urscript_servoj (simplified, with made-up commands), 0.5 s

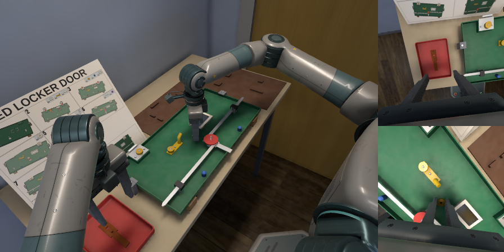R joints 98 16 -91 93 -82 90 -148, 600 -4 14, 0 0 -100, 71 -71 0, 25. L joints 122 63 -104 108 108 -99 49, 525 399 128, 0 0 -100, 9 -100 0, 80. Torso joints 548. Camera 166 491 686, 50 -53 -69, -76 -65 -5
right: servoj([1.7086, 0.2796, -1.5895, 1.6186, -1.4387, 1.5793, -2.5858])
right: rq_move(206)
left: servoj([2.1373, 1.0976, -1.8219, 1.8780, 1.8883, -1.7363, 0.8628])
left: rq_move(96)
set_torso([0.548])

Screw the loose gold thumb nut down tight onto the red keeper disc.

right: servoj([1.7457, 0.2829, -1.5605, 1.6302, -1.3993, 1.6180, -2.6332])
right: rq_move(254)
